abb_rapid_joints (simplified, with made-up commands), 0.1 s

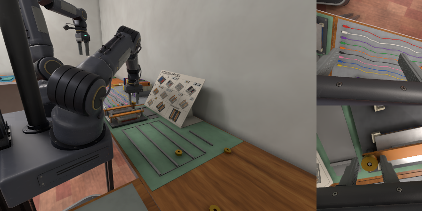R joints -37 76 3 57 -21 61 -22, 498 171 66, 0 0 -100, -95 30 0, 38. L joints 15 -1 -16 85 -17 85 -32, 321 482 364, 0 0 -100, 0 100 0, 110. Torso joints 562. Base. Camera -60 -624 408, 66 66 -35, 72 -69 4
T_ROB_R: MoveAbsJ [-37.0,76.3,3.0,56.7,-21.4,61.4,-21.9], v10, fine, tool0;
T_ROB_R: g_MoveTo 38.2;
T_ROB_L: MoveAbsJ [15.1,-1.0,-16.5,85.0,-17.3,85.3,-31.8], v10, fine, tool0;
T_ROB_L: g_MoveTo 110.0;
Set_torso [562.5];
Set_base [0.0,0.0,0.0];

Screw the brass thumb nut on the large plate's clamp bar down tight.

T_ROB_R: MoveAbsJ [-34.4,76.5,8.6,56.9,-27.6,62.5,-48.5], v300, fine, tool0;
